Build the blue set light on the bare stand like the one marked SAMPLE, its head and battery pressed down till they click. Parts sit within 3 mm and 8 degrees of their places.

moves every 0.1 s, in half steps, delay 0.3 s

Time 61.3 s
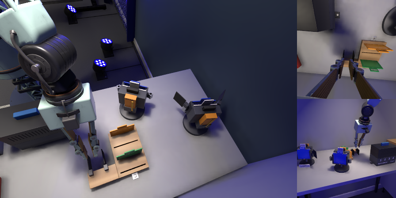C560 R459649281512591461596500529022e392481363

R491508491488496496500
R493510492492496498500
R497512496494496499500
R500510496
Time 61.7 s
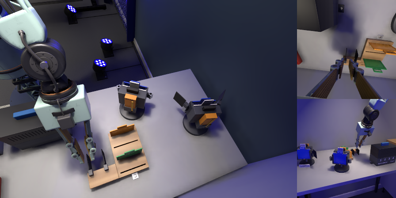C560 R457651278516588455595500532022e392481363

hold
hold
hold
R499512497
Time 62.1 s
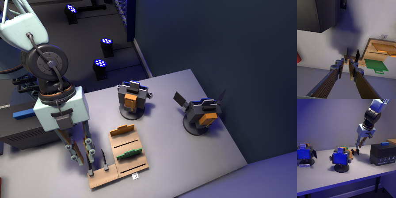C560 R456653277518585451594500534022e392482362

R501524494
R503534490
R505534491
R505532491
R504528493
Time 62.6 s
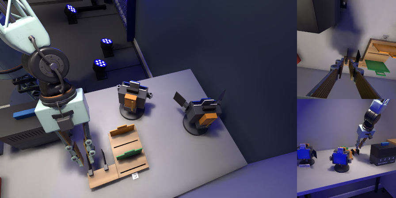C560 R456655277518585451594500534022e393484360

R502514496
hold
hold
R500500500500500500478
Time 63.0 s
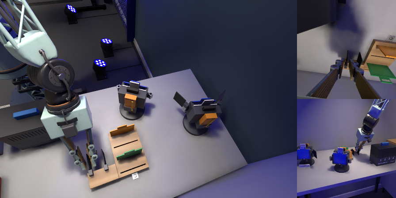C560 R457663275518585451594500534022e397490357

hold
hold
hold
hold
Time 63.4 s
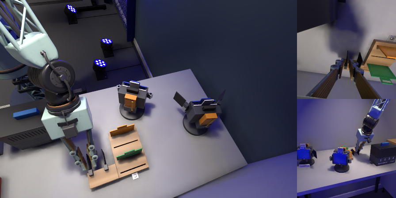C560 R457664275518585451594500534022e397490357

hold
R500498500
R500484500
R499468502
R499458502
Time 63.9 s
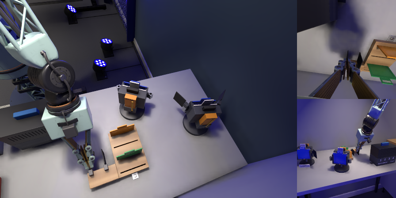C560 R457664275518585451594500534002e397490357

R499460502
R499478502
R500492500
hold
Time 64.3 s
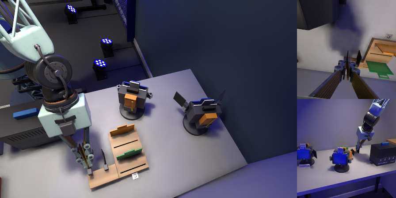C560 R457658275518585451594500534001e394486359

hold
R500480500
R500458500
R499430502
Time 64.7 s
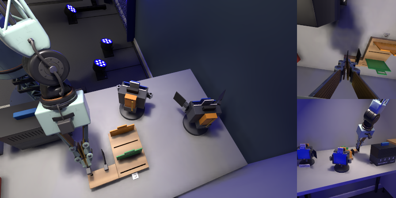C560 R457655275518585451594500534001e393484360

R501414503500502500500
R506402510502504501500
R516398517502508501500
R527408530502514501500
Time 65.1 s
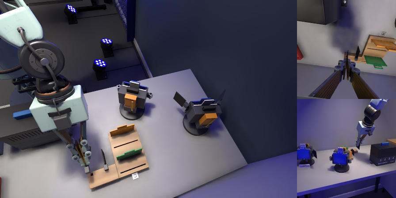C560 R457646275518585451594500534001e389479364

R539418545499520502500
R551434558499528502500
R560454567501532503500
R568474574502534501500
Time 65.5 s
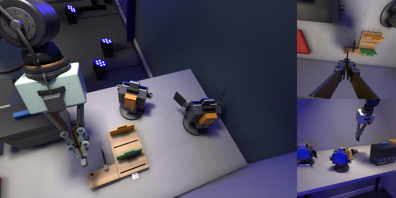C560 R460625279515586451596499529001e383469374

R569488579500536500500
R571498580500536500500
R571502580502536501500
R569502579502536501500
